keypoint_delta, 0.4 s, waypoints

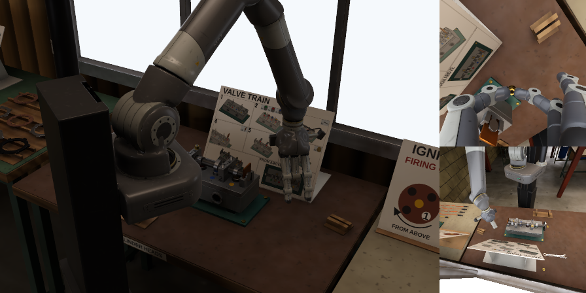R 210 939 1416, 0 100 1, 17 1 -98, 6, tips 0 -17 158, 30 96 176, 0 12 160, -30 100 175. Base. Camera 1078, 0 51 86, 100 0 0

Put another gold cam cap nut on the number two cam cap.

R472477515489500489507499510t500504498i500499501m500494497r500500500 B500500500
